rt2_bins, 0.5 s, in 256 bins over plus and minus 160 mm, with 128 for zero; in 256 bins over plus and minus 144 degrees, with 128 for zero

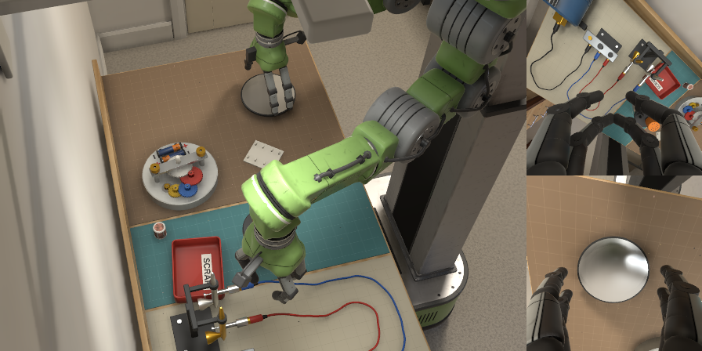R 304 -165 52, 0 0 -100, -18 98 0, 126, tips 19 -74 147, 18 74 147, -18 74 147, -18 -74 147. L 456 413 271, -1 -1 -100, 59 -81 0, 30, tips 19 23 146, 18 -23 146, -18 -5 145, -18 5 145. Base. Camera 616 910 1347, -15 -54 -83, -97 26 1

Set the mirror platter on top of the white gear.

0 127 127 103 128 128 128 0 128 128 128 128 128 128 128 128 128 128 128 128 128 128 128 128 128 128 193 128 128 128 128 128 128 128 128 128 128 128 128 128 128 128
